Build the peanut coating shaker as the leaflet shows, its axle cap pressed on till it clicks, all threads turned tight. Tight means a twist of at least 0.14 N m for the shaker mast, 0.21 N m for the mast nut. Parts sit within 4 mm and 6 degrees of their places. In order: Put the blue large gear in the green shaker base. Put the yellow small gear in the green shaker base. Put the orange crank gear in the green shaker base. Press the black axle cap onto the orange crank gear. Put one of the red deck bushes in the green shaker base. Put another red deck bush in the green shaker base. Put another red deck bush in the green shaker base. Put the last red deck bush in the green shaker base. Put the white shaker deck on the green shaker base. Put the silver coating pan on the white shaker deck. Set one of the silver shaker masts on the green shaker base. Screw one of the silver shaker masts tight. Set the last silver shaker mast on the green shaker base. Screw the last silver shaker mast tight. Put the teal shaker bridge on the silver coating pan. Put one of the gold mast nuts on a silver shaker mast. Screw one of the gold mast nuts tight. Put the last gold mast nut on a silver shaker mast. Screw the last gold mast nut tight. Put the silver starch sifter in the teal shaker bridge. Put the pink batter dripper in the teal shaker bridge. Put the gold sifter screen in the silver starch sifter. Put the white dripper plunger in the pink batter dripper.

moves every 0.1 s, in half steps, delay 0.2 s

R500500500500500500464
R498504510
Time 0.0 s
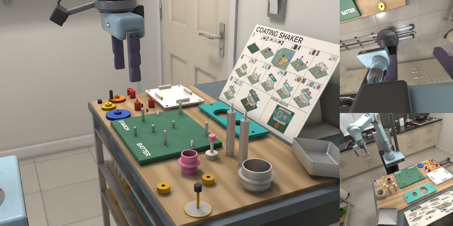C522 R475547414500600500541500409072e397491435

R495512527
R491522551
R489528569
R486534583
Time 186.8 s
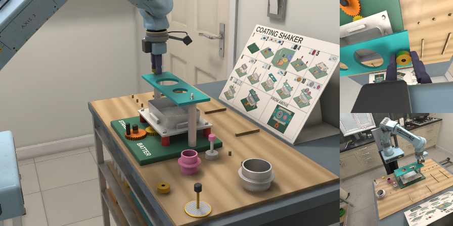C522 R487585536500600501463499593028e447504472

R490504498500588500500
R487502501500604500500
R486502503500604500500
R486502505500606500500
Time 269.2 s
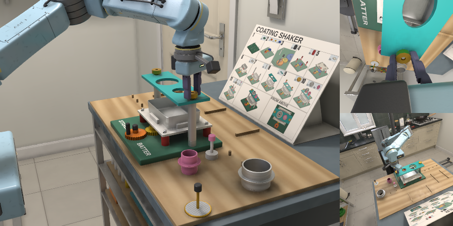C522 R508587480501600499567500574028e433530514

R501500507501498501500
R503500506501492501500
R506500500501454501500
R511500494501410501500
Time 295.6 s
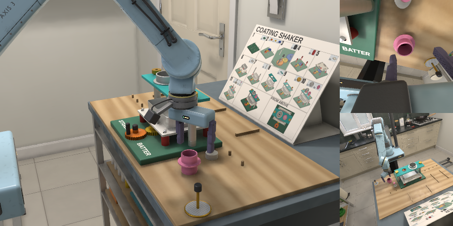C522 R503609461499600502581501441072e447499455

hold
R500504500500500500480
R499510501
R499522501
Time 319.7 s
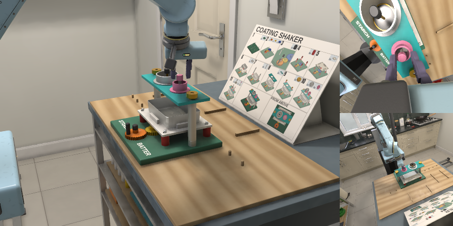C522 R499577501497596529600501507028e438490453

R458434480
R454440478
R458452480
R468466484
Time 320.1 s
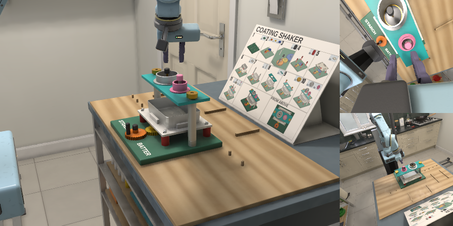C522 R493565498497596529600500508028e429484450

R483484491
hold
hold
hold
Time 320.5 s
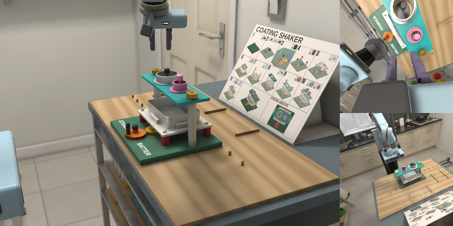C522 R486557494497596529600500508028e420479447

hold
R500500500
hold
hold
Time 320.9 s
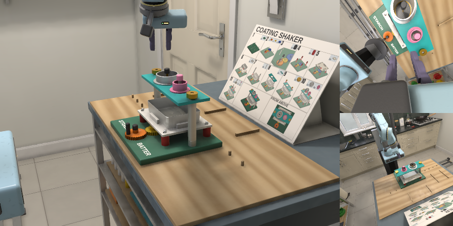C522 R487557494497596529600501508028e420479447

hold
hold
hold
hold
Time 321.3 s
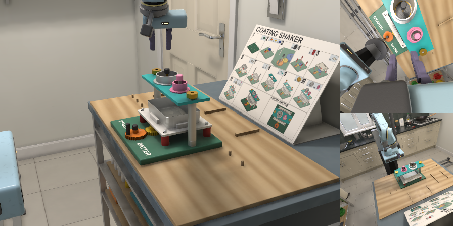C522 R487557494497596529600501508028e420479447

done
